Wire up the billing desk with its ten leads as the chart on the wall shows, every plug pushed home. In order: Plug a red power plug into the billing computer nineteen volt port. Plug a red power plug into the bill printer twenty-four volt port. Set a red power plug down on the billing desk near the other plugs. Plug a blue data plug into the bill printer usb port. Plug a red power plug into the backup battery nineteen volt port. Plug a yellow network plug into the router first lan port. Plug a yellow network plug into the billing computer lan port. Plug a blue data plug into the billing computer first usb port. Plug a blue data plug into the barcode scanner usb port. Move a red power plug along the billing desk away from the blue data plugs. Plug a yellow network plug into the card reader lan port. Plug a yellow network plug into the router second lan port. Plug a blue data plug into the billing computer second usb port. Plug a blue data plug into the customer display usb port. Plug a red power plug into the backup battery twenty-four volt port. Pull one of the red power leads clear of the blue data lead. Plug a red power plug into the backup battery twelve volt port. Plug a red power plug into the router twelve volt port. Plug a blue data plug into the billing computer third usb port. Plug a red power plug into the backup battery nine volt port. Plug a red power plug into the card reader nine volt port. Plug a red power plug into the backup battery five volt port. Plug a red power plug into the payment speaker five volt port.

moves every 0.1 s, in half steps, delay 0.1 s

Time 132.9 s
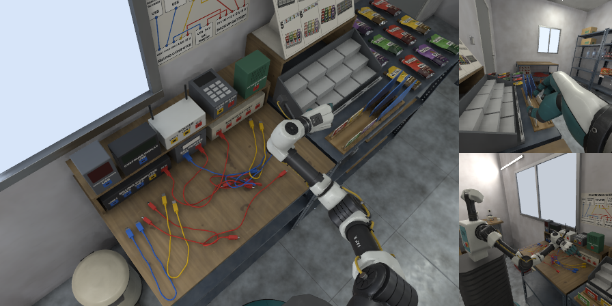C560 R591724431531565570587451506016t515525624i515569625m507543574r490540566l478539560e603734339

hold
hold
R489508495496494500500
R477518494492488503500
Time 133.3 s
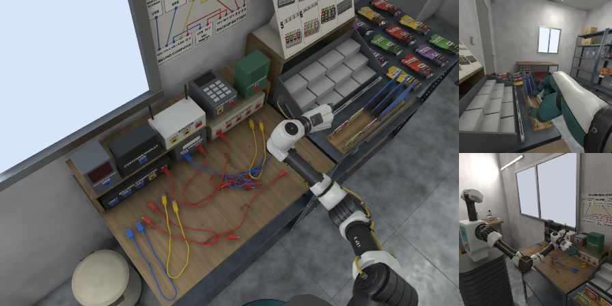C560 R591724431531565570587451507016t515525624i515569625m507543574r490540566l478539560e603734339

R473522493486482503500
R475518494482478504500
R480516496478472502500
R480516496476470500500
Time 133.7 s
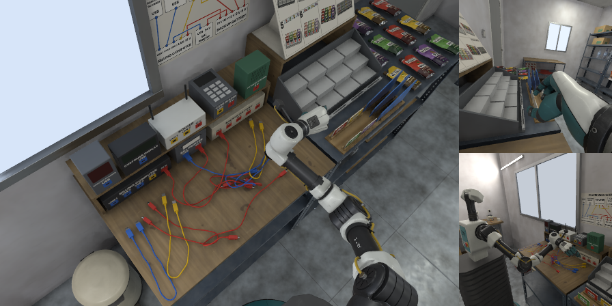C560 R585729430521572566586454523016t515525624i515569625m507543574r490540566l478539560e606735338

R480514496476470500500
R480514496474470499500
R480514496476468496500
R480514496475468494500
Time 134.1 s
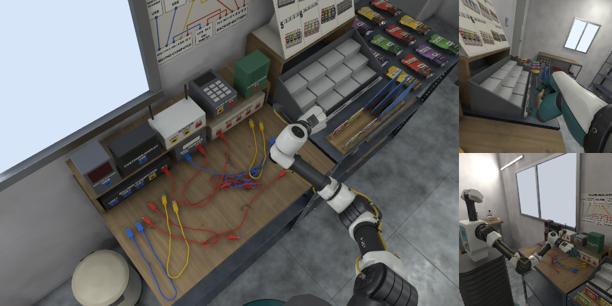C560 R581733430508583555578460549016t515525624i515569625m507543574r490540566l478539560e613731338

R480514498477468492500
R480514498477468490500
R480516498479468488500
R480514498479468488500
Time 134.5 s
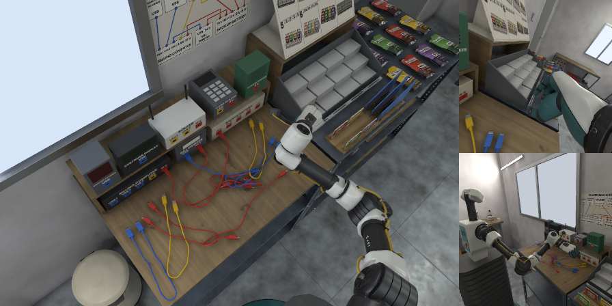C560 R577737429503590544564465568016t515525624i515569625m507543574r490540566l478539560e617728339

R480514498481470488500
R480514498483468486500
R480514498482468484500
R481514496484468481500
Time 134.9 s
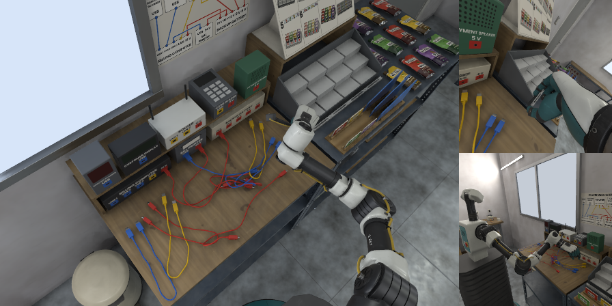C560 R573741429504595531544470585016t515525624i515569625m507543574r490540566l478539560e618727340

R481514496486468481500
R482514498488468481500
R484512498488468481500
R483512496490468479500
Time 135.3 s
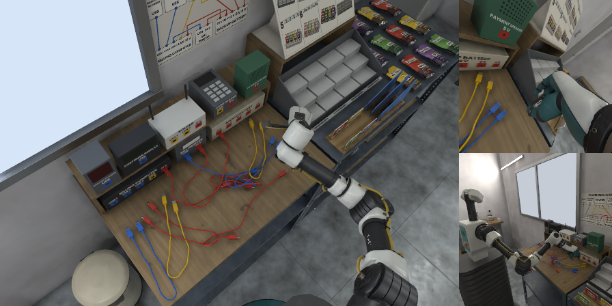C560 R570745428511597523519475595016t515525624i515569625m507543574r490540566l478539560e617727340

R485512495492468479500
R485514495492468479500
R486512497494468478500
R485512495496468478500
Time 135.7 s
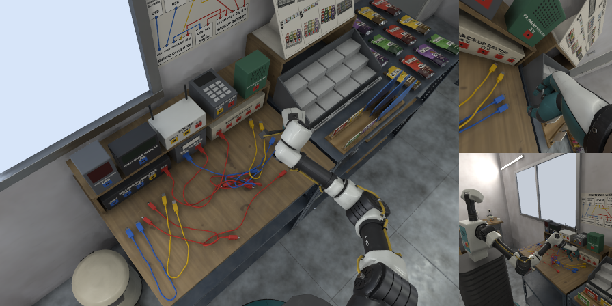C560 R567748427522596520491482598016t515525624i515569625m507543574r490540566l478539560e614730339

R487512495498468478500
R489512495498468478500
R491512495500468478500
R491512495502468478500
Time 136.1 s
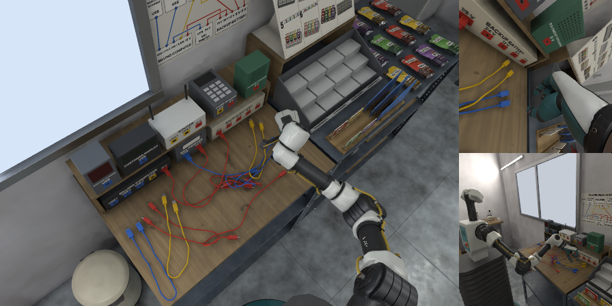C560 R564751427532592524466487593016t515525624i515569625m507543574r490540566l478539560e613732338

R491512493504468478500
R491512493504468480500
R493512495506466479500
R495512494506466479500
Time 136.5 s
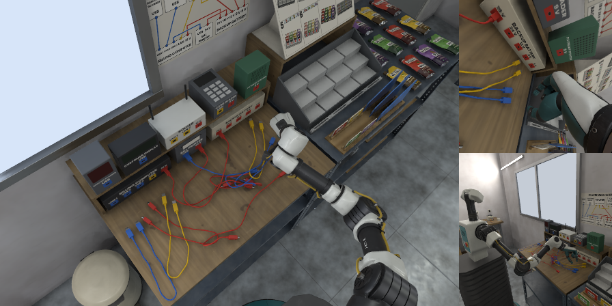C560 R563754427539585535444492583016t515525624i515569625m507543574r490540566l478539560e615733336

R497514494508468479500
R495514494508468481500
R495514494508470483500
R497516494509472485500
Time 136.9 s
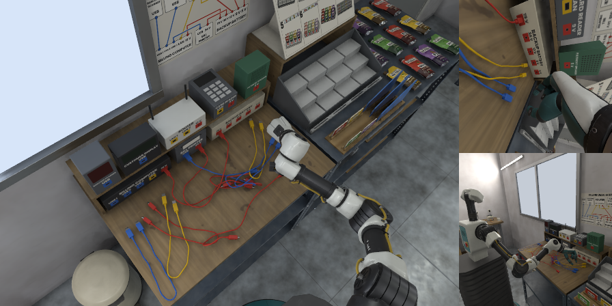C560 R562758427541577549426497567016t515525624i515569625m507543574r490540566l478539560e619733334

R499522494509478489500
R500528496507484491500
R500528496504490496500
R498524496
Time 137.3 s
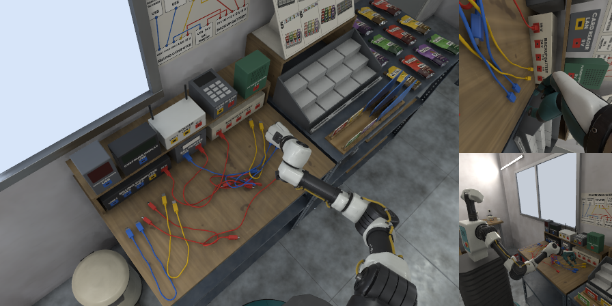C560 R562763427539571558417500556016t515525624i515569625m507543574r490540566l478539560e622735331

R500516498
R500508500
R500502498
hold
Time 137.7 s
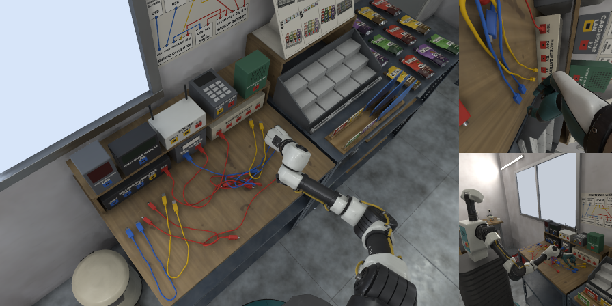C560 R562766427539571559416500555016t515525624i515569625m507543574r490540566l478539560e621736330

hold
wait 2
R503500494t500502500i501497500
R507506487t501509498i502490498m500500498r500501498l501501498
R507514487t500503499i500496499m499501500r500501500l501500500
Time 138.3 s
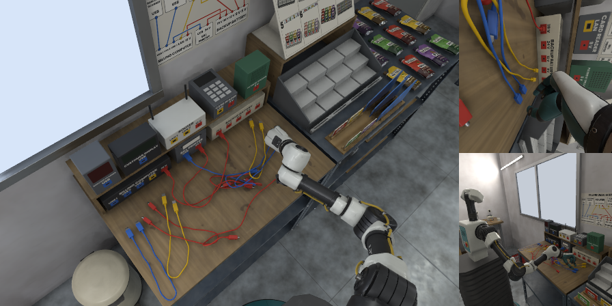C560 R562767426539571559416500555016t515525624i515569625m507543574r490540566l478539560e621736330

R505520491t501509498i501490497m500500498r500500498l500501498
R502520496t499496501i499505501m500500502r500500501l500500501
R500518498m500500501
R500514498
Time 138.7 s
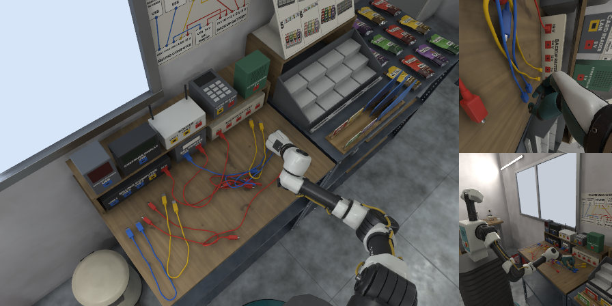C560 R563771425539571559416500555004t516532623i516560624m507543573r490540565l479539558e622737328

R500508498
R498504498
R498502500
R496502500
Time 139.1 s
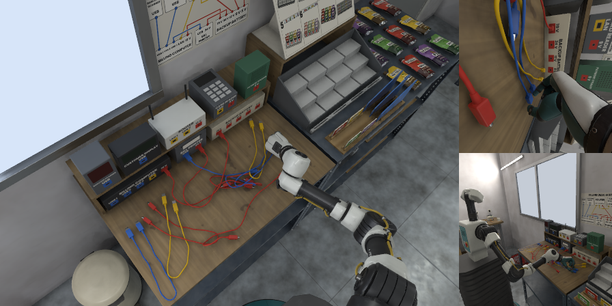C560 R563774425539571559416500555013t515527624i515567625m506543574r490541566l479539560e621739327

R496502500
R496504500
R498506500
R498510500
